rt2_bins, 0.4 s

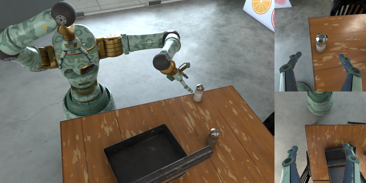R 358 -12 1036, 0 0 -100, 0 100 0, 83, tips 0 -50 96, 0 49 97. L 395 412 848, 18 68 -71, 97 -26 0, 71, tips 0 41 97, 0 -41 97. Camera 979 -5 1509, -66 22 -72, 32 95 0

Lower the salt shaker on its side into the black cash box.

0 128 128 128 128 128 128 0 128 128 128 128 128 128 140 158 94 128 129 128 77 128 124 128 128 134 128
